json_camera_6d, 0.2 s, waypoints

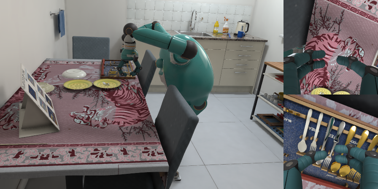R -162 -294 2247, -8 90 44, 49 42 -76, 15, tips 0 -16 129, 12 15 130, -12 16 130. L -67 -97 1270, -5 92 38, -91 11 -40, 21, tips 0 20 130, 12 -18 130, -12 -18 130. Base. Camera 690, 6 -92 -38
{"right": {"position": [-0.162, -0.294, 2.247], "rotation": [0.866, -0.154, 0.476, 0.494, 0.416, -0.763], "gripper": 0.015, "thumb": [0.000, -0.016, 0.129], "index": [0.012, 0.015, 0.130], "middle": [-0.012, 0.016, 0.130]}, "left": {"position": [-0.067, -0.097, 1.270], "rotation": [0.412, 0.372, -0.832, -0.909, 0.113, -0.400], "gripper": 0.021, "thumb": [0.000, 0.020, 0.130], "index": [0.012, -0.018, 0.130], "middle": [-0.012, -0.018, 0.130]}, "base": [0.000, 0.000, 0.000]}

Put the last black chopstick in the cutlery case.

{"right": {"position": [-0.130, -0.248, 2.133], "rotation": [0.691, -0.255, 0.677, 0.720, 0.335, -0.608], "gripper": 0.015, "thumb": [0.000, -0.016, 0.129], "index": [0.012, 0.015, 0.130], "middle": [-0.012, 0.016, 0.130]}, "left": {"position": [-0.068, -0.097, 1.270], "rotation": [0.412, 0.372, -0.832, -0.909, 0.113, -0.400], "gripper": 0.022, "thumb": [0.000, 0.021, 0.130], "index": [0.012, -0.018, 0.131], "middle": [-0.012, -0.019, 0.131]}, "base": [0.000, 0.000, 0.000]}
